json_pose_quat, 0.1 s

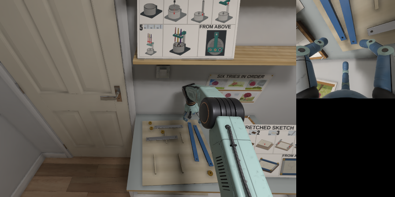R 663 -102 107, 2 -29 -96, 78 60 -17, 81, tips 0 -55 147, 39 22 146, -40 23 146. Base. Camera 56 211 771, 78 1 -63, 1 -100 0
{"arm": {"position": [0.663, -0.102, 0.107], "rotation": [0.072, 0.427, 0.892, -0.128], "gripper": 0.081, "thumb": [0.000, -0.055, 0.147], "index": [0.039, 0.022, 0.146], "middle": [-0.040, 0.023, 0.146]}, "base": [0.000, 0.000, 0.000]}

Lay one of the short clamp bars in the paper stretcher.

{"arm": {"position": [0.666, -0.045, 0.100], "rotation": [0.053, 0.532, 0.842, -0.070], "gripper": 0.062, "thumb": [0.000, -0.046, 0.147], "index": [0.028, 0.016, 0.134], "middle": [-0.029, 0.017, 0.135]}}
